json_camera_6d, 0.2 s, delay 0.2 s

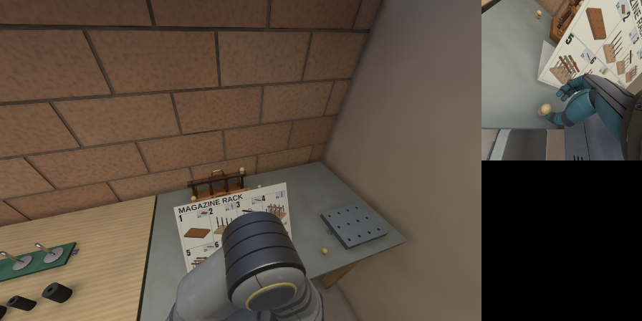R -138 446 499, 0 79 61, 23 -59 77, 34, tips 13 16 104, 20 63 105, 5 63 105. Base. Camera 719, 0 -79 -61
{"arm": {"position": [-0.138, 0.446, 0.499], "rotation": [-0.973, -0.144, 0.182, 0.233, -0.593, 0.771], "gripper": 0.034, "thumb": [0.013, 0.016, 0.104], "index": [0.020, 0.063, 0.105], "middle": [0.005, 0.063, 0.105]}, "base": [0.000, 0.000, 0.000]}

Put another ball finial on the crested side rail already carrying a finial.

{"arm": {"position": [-0.139, 0.461, 0.511], "rotation": [-0.973, -0.145, 0.182, 0.233, -0.593, 0.771], "gripper": 0.034, "thumb": [0.013, 0.016, 0.104], "index": [0.020, 0.063, 0.105], "middle": [0.005, 0.063, 0.105]}, "base": [0.000, 0.000, 0.000]}
